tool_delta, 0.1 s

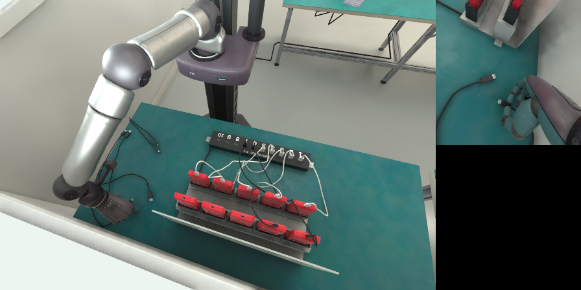R -366 728 134, -22 96 18, 80 29 -52, 1, tips 17 34 107, 18 57 108, 6 44 67, -9 40 59, -21 39 54. Base. Camera 754, -5 89 45, 100 6 0

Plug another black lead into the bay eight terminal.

R499498493500500500499t501512494i502490494m500500498r499501499l500501499 B500500500
